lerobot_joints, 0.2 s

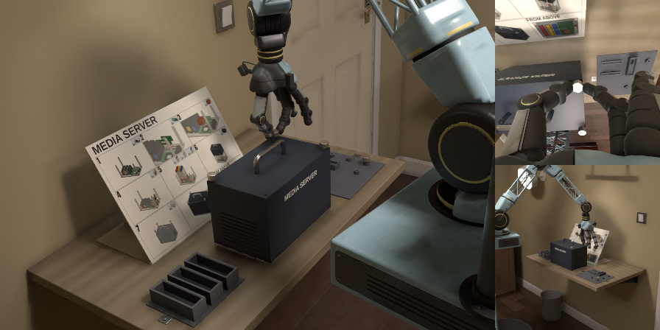R joints 1 35 -20 107 17 41 58, 674 -174 200, 0 0 -100, 3 -100 0, 15, tips 0 -20 175, 30 107 171, 0 19 177, -30 94 176. Torso joints 571. Base. Camera -271 776 796, 66 -59 -46, -70 -71 -8
{"j1.pos": 0.6, "j2.pos": 34.9, "j3.pos": -19.7, "j4.pos": 106.9, "j5.pos": 17.2, "j6.pos": 41.3, "j7.pos": 57.9, "grip.pos": 10, "thumb_x.pos": 0.0, "thumb_y.pos": -20.2, "thumb_z.pos": 175.1, "index_x.pos": 30.3, "index_y.pos": 106.8, "index_z.pos": 171.1, "middle_x.pos": 0.0, "middle_y.pos": 18.5, "middle_z.pos": 177.3, "ring_x.pos": -30.3, "ring_y.pos": 94.2, "ring_z.pos": 175.9, "t1.pos": 571.0, "forward.pos": 0.0, "left.pos": 0.0, "turn_left.pos": 0.0}

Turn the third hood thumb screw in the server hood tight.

{"j1.pos": -3.8, "j2.pos": 36.1, "j3.pos": -25.6, "j4.pos": 106.9, "j5.pos": 22.6, "j6.pos": 42.1, "j7.pos": 77.0, "grip.pos": 1, "thumb_x.pos": 0.0, "thumb_y.pos": -6.6, "thumb_z.pos": 169.9, "index_x.pos": 30.3, "index_y.pos": 108.5, "index_z.pos": 169.6, "middle_x.pos": 0.0, "middle_y.pos": -3.3, "middle_z.pos": 168.1, "ring_x.pos": -30.3, "ring_y.pos": 94.3, "ring_z.pos": 175.8, "t1.pos": 570.9, "forward.pos": 0.0, "left.pos": 0.0, "turn_left.pos": 0.0}
